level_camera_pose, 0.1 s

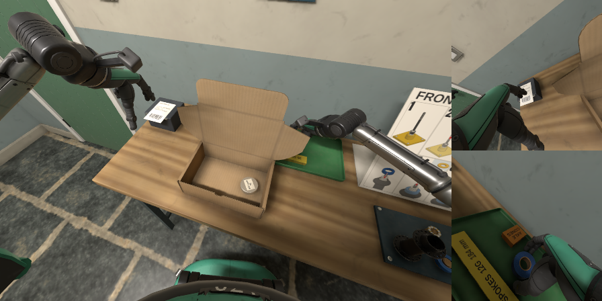R 253 485 418, -16 99 0, -1 0 100, 67, tips 15 6 124, 24 87 125, 6 88 125, -10 41 66, -22 39 59. L -227 289 366, 0 100 0, -8 0 -100, 96, tips 15 12 123, 23 -106 124, 6 -106 125, -10 -40 67, -22 -39 60. Base. Head 5 45. Camera 508, -1 79 62, 100 1 0
R563621354484599500499500600067t500500500i500500500m500500500r500500500l500500500 L443572341500600500492500400096t500500500i500500500m500500500r500500500l500500500 B500500500 E500500

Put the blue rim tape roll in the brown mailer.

R563621355484599500499500600064t500503500i499497500m500497500 Lr500500501
